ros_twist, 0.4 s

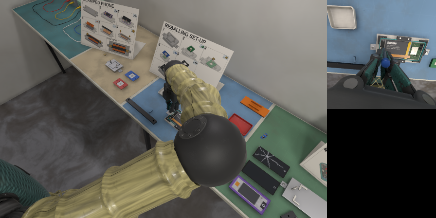R 736 -340 97, 0 0 -100, -49 -87 0, 8. Base. Camera 218 -550 856, 52 26 -81, 44 -90 -1

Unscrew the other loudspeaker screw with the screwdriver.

twist: {linear: {x: -0.006, y: -0.015, z: 0.000}, angular: {x: -0.02, y: 0.00, z: 0.73}}
gripper: {position: 0.006}
cmd_vel: {linear: {x: 0.000, y: 0.000}, angular: {z: 0.000}}
